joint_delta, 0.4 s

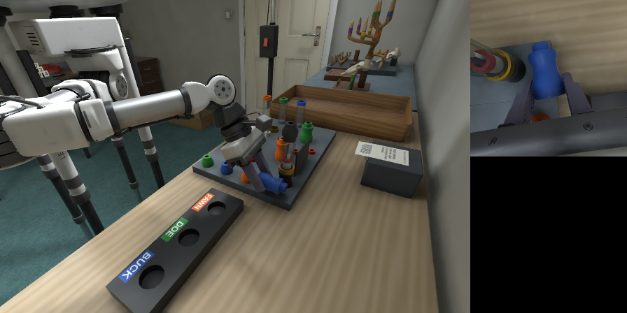R joints 57 93 -87 123 -112 76 -117, 756 43 56, 49 5 -87, 11 -99 1, 39. Torso joints 544. Camera 947 -325 387, -50 68 -54, 82 57 -4

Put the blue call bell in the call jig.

R523521512514496562636490
